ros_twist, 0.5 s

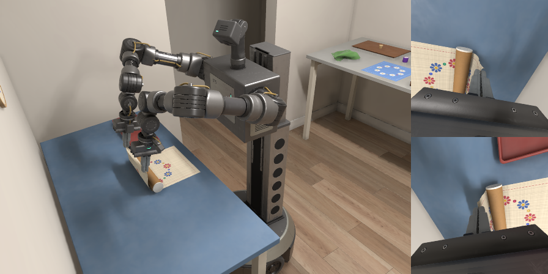R 569 -121 119, 24 2 -97, -97 -7 -24, 2. L 551 95 119, 24 2 -97, 97 8 24, 2. Base. Camera 754 1149 923, -35 -76 -54, -89 45 -7

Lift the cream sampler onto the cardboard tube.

right_twist: {linear: {x: -0.124, y: -0.008, z: -0.060}, angular: {x: 0.03, y: -0.37, z: 0.01}}
right_gripper: {position: 0.000}
left_twist: {linear: {x: -0.126, y: -0.011, z: -0.061}, angular: {x: 0.04, y: -0.39, z: 0.00}}
left_gripper: {position: 0.000}
cmd_vel: {linear: {x: 0.000, y: 0.000}, angular: {z: 0.000}}
